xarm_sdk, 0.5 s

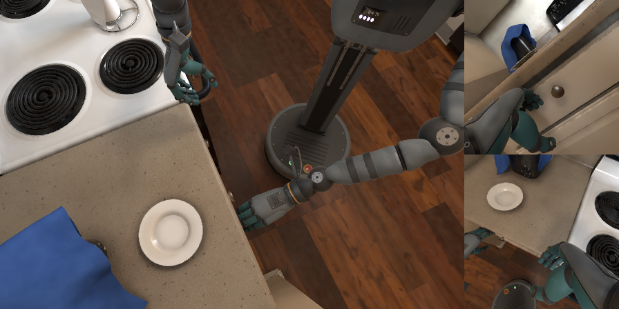R 349 -326 289, -14 56 -82, 62 -59 -51, 46, tips 15 16 125, 21 77 125, 4 77 126, -13 78 121, -28 80 109. L 543 -135 62, 31 -30 -90, -64 63 -44, 69, tips 15 -4 124, 21 -89 126, 4 -87 125, -13 -90 122, -27 -90 109. Camera 642 -108 845, -29 -17 -94, -37 93 -5
right.set_servo_cartesian([348.6, -326.5, 289.3, -147.9, -15.2, 37.0])
right.set_gripper_position(407)
right.move_thumb(15.0, 16.3, 124.5)
right.move_index(21.0, 77.5, 125.4)
right.move_middle(4.4, 77.1, 125.5)
right.move_ring(-12.5, 77.6, 121.5)
right.move_little(-27.6, 79.9, 109.3)
left.set_servo_cartesian([543.1, -135.4, 61.9, -154.1, 0.2, -134.7])
left.set_gripper_position(607)
left.move_thumb(15.0, -4.5, 124.5)
left.move_index(20.9, -88.9, 125.6)
left.move_middle(4.0, -87.2, 125.4)
left.move_ring(-12.5, -89.8, 121.9)
left.move_little(-27.3, -90.4, 108.8)

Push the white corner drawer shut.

right.set_servo_cartesian([348.9, -325.3, 289.9, -147.9, -15.2, 37.0])
right.move_thumb(14.8, 16.4, 124.5)
right.move_index(21.1, 77.8, 125.4)
right.move_ring(-12.5, 78.2, 121.5)
right.move_little(-27.6, 80.1, 109.3)
left.set_servo_cartesian([494.8, -87.1, 77.6, -154.6, 0.2, -135.2])
left.set_gripper_position(620)
left.move_thumb(15.1, -4.6, 124.5)
left.move_index(20.8, -89.8, 125.5)
left.move_middle(4.4, -90.0, 125.1)
left.move_ring(-12.5, -90.0, 121.9)
left.move_little(-27.4, -91.7, 108.7)
